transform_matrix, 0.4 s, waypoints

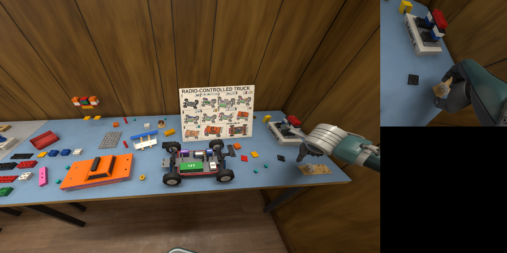R 550 -393 923, -1 -12 -99, 80 -60 6, 24, tips 15 20 124, 15 74 125, 7 44 74, -10 40 66, -21 39 60. Base. Camera 135 12 1391, 72 16 -67, 21 -98 0
matrix: 0.604 0.797 -0.014 0.550 0.791 -0.601 -0.117 -0.393 -0.102 0.060 -0.993 0.923; gripper: 0.024; thumb: 0.015 0.020 0.124; index: 0.015 0.074 0.125; middle: 0.007 0.044 0.074; ring: -0.010 0.040 0.066; little: -0.021 0.039 0.060
base: 0.000 0.000 0.000

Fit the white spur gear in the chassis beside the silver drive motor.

matrix: 0.892 0.444 -0.087 0.554 0.433 -0.894 -0.118 -0.448 -0.130 0.067 -0.989 0.909; index: 0.015 0.073 0.125
